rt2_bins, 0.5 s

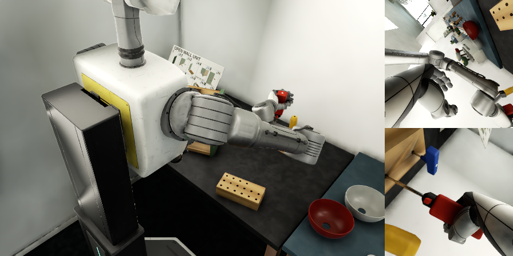R 813 -107 986, 86 -49 -15, 50 86 4, 0, tips 18 43 128, 25 58 132, 6 50 130, -12 57 129. L 397 -78 1052, 99 -7 13, 8 99 -15, 44, tips 14 -21 134, 25 -81 136, 6 -81 135, -11 -82 131. Base. Camera -346 -609 1736, 56 55 -61, 70 -71 0

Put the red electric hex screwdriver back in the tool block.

0 128 128 121 128 128 128 255 128 128 128 128 127 128 128 128 128 128 128 128 128 128 128 128 128 128 147 128 128 128 128 128 128 128 128 128 128 128 128 128 128 128
